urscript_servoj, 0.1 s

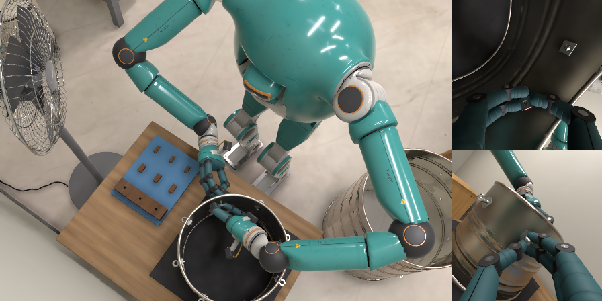R joints 82 33 -104 108 110 61 -7, 421 139 129, 53 82 21, 52 -50 69, 0, tips 0 -4 144, 12 8 147, -12 3 145. L joints 67 84 -61 108 -38 48 -55, 442 164 130, -4 -83 -56, 45 -51 73, 6, tips 0 13 130, 12 -5 130, -12 -14 131. Torso joints 420. Base. Camera 644 344 1253, -27 -24 -93, -74 68 4
servoj([1.4273, 0.5736, -1.8121, 1.8886, 1.9126, 1.0631, -0.1163]) # right
rq_move(255) # right
set_thumb([0.000, -0.004, 0.144]) # right
set_index([0.012, 0.008, 0.147]) # right
set_middle([-0.012, 0.003, 0.145]) # right
servoj([1.1720, 1.4583, -1.0582, 1.8778, -0.6564, 0.8441, -0.9512]) # left
rq_move(244) # left
set_thumb([0.000, 0.013, 0.130]) # left
set_index([0.012, -0.005, 0.130]) # left
set_middle([-0.012, -0.014, 0.131]) # left
set_torso([0.420])
set_base([0.000, 0.000, 0.0000])

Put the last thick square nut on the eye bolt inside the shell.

servoj([1.5180, 0.5923, -1.8902, 1.8555, 1.8430, 1.0435, -0.3948]) # right
set_thumb([0.000, 0.006, 0.139]) # right
set_index([0.012, -0.005, 0.142]) # right
set_middle([-0.012, -0.002, 0.143]) # right
servoj([1.1707, 1.4573, -1.0585, 1.8762, -0.6558, 0.8445, -0.9529]) # left
rq_move(251) # left
set_thumb([0.000, 0.011, 0.129]) # left
set_index([0.012, -0.006, 0.130]) # left
set_middle([-0.012, -0.011, 0.129]) # left
set_base([0.000, 0.000, 0.0001])
